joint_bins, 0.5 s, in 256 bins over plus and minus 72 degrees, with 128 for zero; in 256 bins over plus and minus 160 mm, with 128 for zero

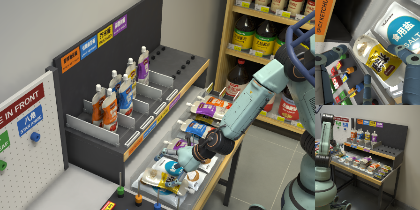R joints -41 12 125 -100 28 -57, 437 271 105, 66 9 -75, -74 -8 -67, 95, tips 0 -56 147, 48 28 147, -48 28 147. Torso joints 118. Base. Camera 9 1290 1214, 34 -72 -60, -89 -46 4

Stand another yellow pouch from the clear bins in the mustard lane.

130 136 130 106 128 148 179 128 124 128 132 131 128 124 130 128 128 128 128 128
